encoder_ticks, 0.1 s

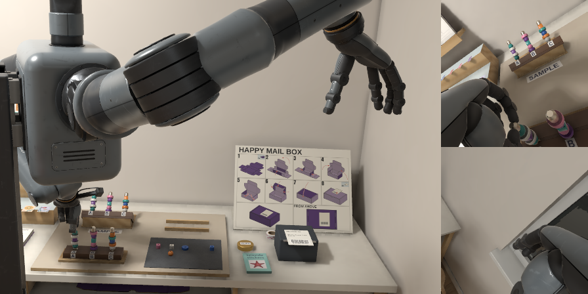R joints 7 106 18 101 -80 75 -162, 498 -346 607, 0 0 -100, 100 0 0, 96, tips 17 -13 122, 29 106 123, 6 107 125, -18 107 121. L joints -58 58 -37 128 -29 -78 148, 98 364 99, 1 -1 -100, -11 -99 1, 1, tips 17 -33 107, 25 -57 108, 6 -44 71, -13 -41 63. Torso joints 831. Base. Camera -92 -1062 782, 40 87 -28, 91 -40 5
2130,3252,2249,3201,1138,2900,209,96,17,-13,122,29,106,123,6,107,125,-18,107,121,1388,2713,1626,3502,1717,1164,3734,1,17,-33,107,25,-57,108,6,-44,71,-13,-41,63,831,0,0,2048

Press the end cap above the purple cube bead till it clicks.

2130,3252,2249,3201,1138,2900,209,96,17,-13,122,29,106,124,6,107,125,-18,107,121,1380,2717,1631,3513,1717,1161,3733,0,18,-38,105,25,-52,107,6,-44,69,-13,-41,61,831,0,0,2048
